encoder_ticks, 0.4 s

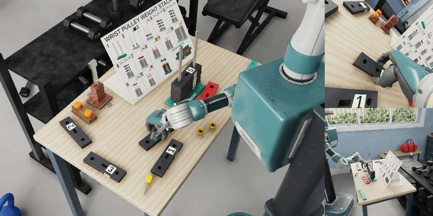R joints 42 5 -90 92 4 -80 72, 414 175 15, 5 -8 -100, 95 32 2, 40, tips 15 18 124, 24 73 125, 6 73 125, -10 40 62, -21 39 56. Torso joints 729. Base. Camera -351 533 1108, 60 -29 -75, -44 -90 0
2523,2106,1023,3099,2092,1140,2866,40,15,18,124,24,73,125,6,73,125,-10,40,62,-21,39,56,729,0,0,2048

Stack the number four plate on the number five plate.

2528,2108,1029,3117,2096,1124,2862,25,18,53,113,22,56,121,5,55,119,-10,41,57,-21,41,52,729,0,0,2048
